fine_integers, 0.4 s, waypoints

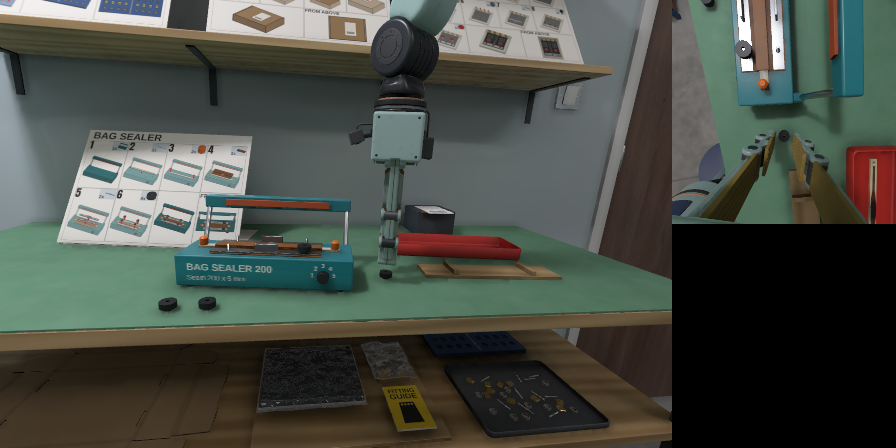R 360 -451 61, 0 0 -100, -31 -95 0, 34. Base. Camera 540 101 237, -14 -96 -23, -99 13 4
36006,-45099,6060,31006,-4993,56,3353,0,0,0

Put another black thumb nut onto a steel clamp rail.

36030,-45074,3071,30999,-5038,15,3353,-17,0,0
